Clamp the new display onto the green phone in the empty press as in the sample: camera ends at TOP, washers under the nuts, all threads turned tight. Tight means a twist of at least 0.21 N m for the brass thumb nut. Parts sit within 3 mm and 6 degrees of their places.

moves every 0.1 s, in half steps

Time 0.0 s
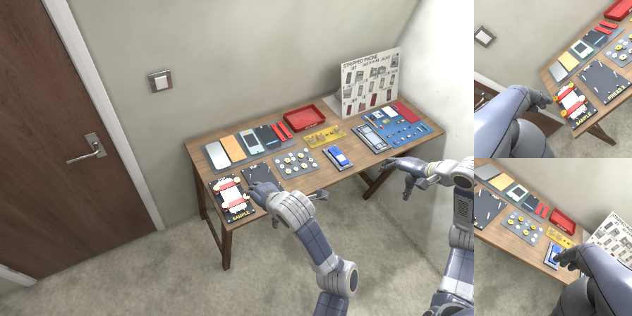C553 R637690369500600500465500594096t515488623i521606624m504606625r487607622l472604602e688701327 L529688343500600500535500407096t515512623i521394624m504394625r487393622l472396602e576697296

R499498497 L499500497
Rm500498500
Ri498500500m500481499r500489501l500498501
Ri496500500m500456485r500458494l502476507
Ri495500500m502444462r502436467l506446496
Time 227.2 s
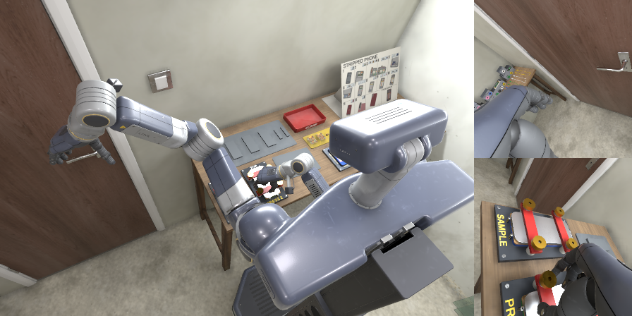C553 R539753398500600500403500523027t515521624i515580626m507544574r490540566l478539560e608737342 L412641352500600500598500482096t515512623i521394624m504394625r487393622l472396602e482645371

R533500509i499497500
R529500498i500494500
R520498485i501493500
R513500473i502492500
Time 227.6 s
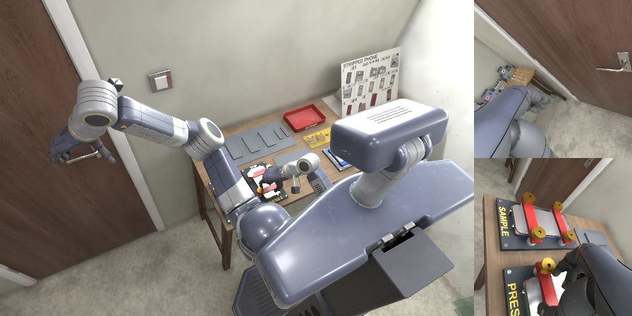C553 R545753398500600500403500524026t515520624i513579626m507544574r490540566l478539560e610737339 L413641352500600500598500482096t515512623i521394624m504394625r487393622l472396602e482645371

R501500465i502491500
R485500460
R472500465
R466502482
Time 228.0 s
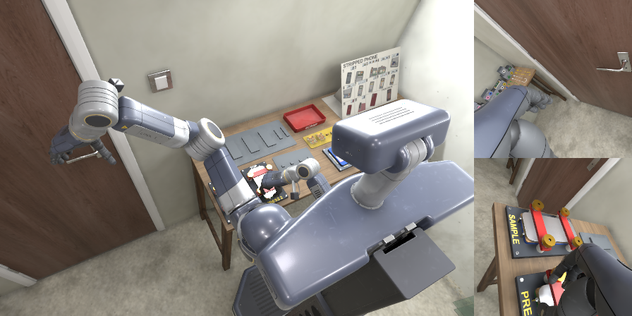C553 R542753391500600500403500524019t515520624i516564625m507544574r490540566l478539560e609734332 L413641351500600500598500482096t515512623i521394624m504394625r487393622l472396602e482645371

R467502500i500508501
R477502516i500511501
R491502529i499512501
R506500534i499510500
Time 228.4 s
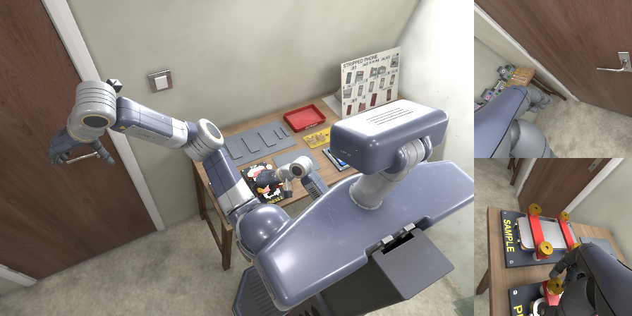C553 R537754394500600500403500523024t515520624i516576626m507544574r490540566l478539560e609737340 L412641351500600500598500482096t515512623i521394624m504394625r487393622l472396602e482645371

R521500532i498505500
R528500524
R532500513i499496500
R531500499i500494500
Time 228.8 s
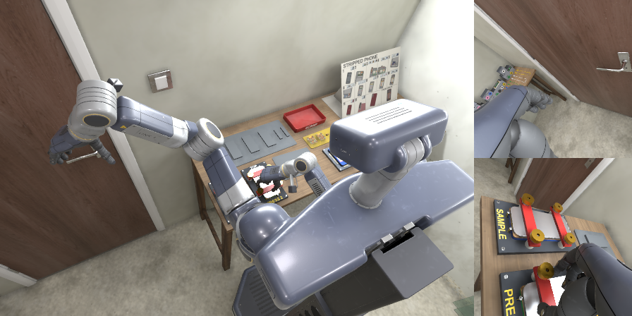C553 R542754399500600500403500524027t515520624i514581626m507544574r490540566l478539560e610737342 L412641352500600500598500482096t515512623i521394624m504394625r487393622l472396602e482645371

R523498484i500493500
R514500474i501491500
R501500465i502490499
R485500460i502492499
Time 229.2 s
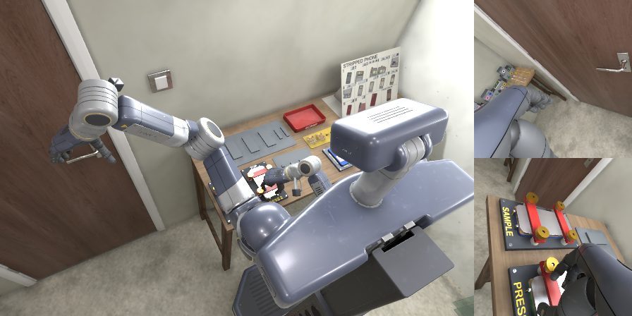C553 R545754395500600500403500525020t515520624i515568624m507544574r490540566l478539560e609735333 L413641352500600500598500482096t515512623i521394624m504394625r487393622l472396602e482645371

R470500464
R466502482
R468502503i500507502
R477502516i500510502
